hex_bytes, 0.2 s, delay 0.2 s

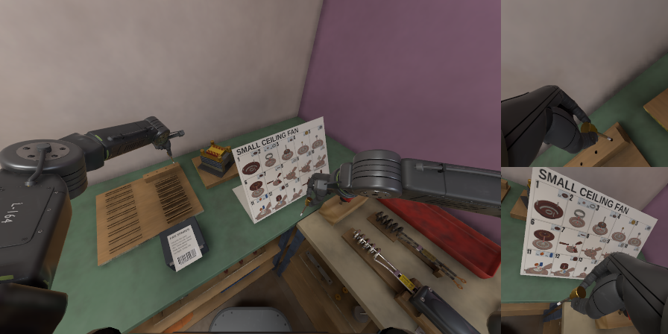R 168 396 258, -18 97 -15, -1 15 99, 6, tips 13 27 104, 13 53 105, 6 38 55, -8 36 48, -18 34 44. L -362 492 569, -1 100 1, 54 1 -84, 5, tips 13 -26 104, 13 -50 105, 6 -37 55, -8 -34 50, -18 -33 45. Base. Head 0 46. Camera 1465, 0 72 70, 100 0 0

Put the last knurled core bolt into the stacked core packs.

800800800800800800FFF8008008008008008008008008008008008008008008008698677837F47FB8A6FFF8008008008008008008017F27E88017FE7F07FB7F37F9800800800800800
